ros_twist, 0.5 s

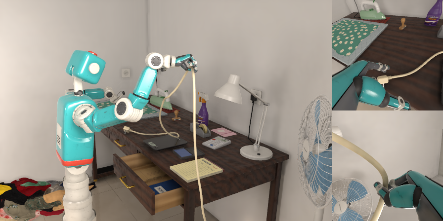R 385 -413 658, 67 -38 -64, 69 0 72, 0, tips 28 31 77, 14 27 81, 2 19 77, -7 28 37, -14 28 33. L 409 332 301, 36 -53 -76, -56 -78 28, 61, tips 10 5 82, 15 -64 84, 4 -67 83, -7 -26 44, -14 -26 39. Camera -281 -1344 832, 48 83 -28, 87 -50 0

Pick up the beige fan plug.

right_twist: {linear: {x: 0.001, y: 0.001, z: 0.000}, angular: {x: 0.00, y: 0.00, z: 0.00}}
right_gripper: {position: 0.000}
right_thumb: {thumb_x: 0.000, thumb_y: 0.000, thumb_z: 0.000}
right_index: {index_x: 0.000, index_y: 0.000, index_z: 0.000}
right_middle: {middle_x: 0.000, middle_y: 0.000, middle_z: 0.000}
right_ring: {ring_x: 0.000, ring_y: 0.000, ring_z: 0.000}
right_little: {little_x: 0.000, little_y: 0.000, little_z: 0.000}
left_twist: {linear: {x: 0.012, y: 0.138, z: -0.073}, angular: {x: -0.08, y: 0.33, z: 0.20}}
left_gripper: {position: 0.061}
left_thumb: {thumb_x: 0.000, thumb_y: 0.000, thumb_z: 0.000}
left_index: {index_x: 0.000, index_y: 0.000, index_z: 0.000}
left_middle: {middle_x: 0.000, middle_y: 0.000, middle_z: 0.000}
left_ring: {ring_x: 0.000, ring_y: 0.000, ring_z: 0.000}
left_little: {little_x: 0.000, little_y: 0.000, little_z: 0.000}
